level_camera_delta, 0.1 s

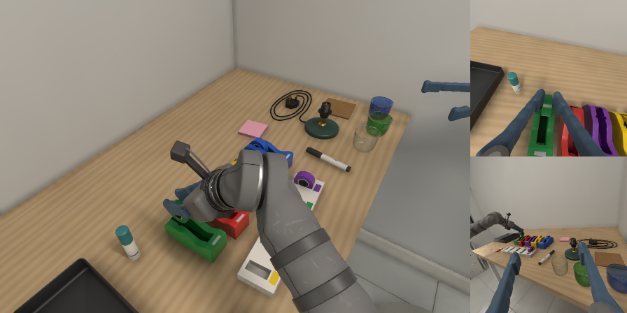R 503 381 625, -100 7 5, 5 2 100, 124. L -134 446 369, -63 65 42, 56 0 83, 17. Camera 562, -2 66 75, 100 3 0

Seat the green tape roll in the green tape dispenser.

R500500500 L500503500500500500491
